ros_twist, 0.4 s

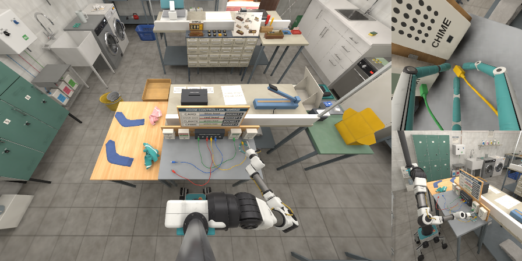R 553 -459 868, 84 8 -54, -54 -5 -84, 30, tips 0 -21 199, 19 11 200, -19 11 200. Base. Head 0 60. Camera 39 -11 2019, 50 0 -87, 0 -100 -1

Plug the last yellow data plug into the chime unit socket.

twist: {linear: {x: 0.001, y: -0.001, z: -0.008}, angular: {x: 0.00, y: 0.00, z: 0.00}}
gripper: {position: 0.029}
thumb: {thumb_x: 0.000, thumb_y: 0.003, thumb_z: 0.000}
index: {index_x: -0.005, index_y: -0.001, index_z: -0.001}
middle: {middle_x: 0.003, middle_y: -0.001, middle_z: -0.001}
cmd_vel: {linear: {x: 0.000, y: 0.000}, angular: {z: 0.000}}
head: {pan: 0.00, tilt: 0.00}
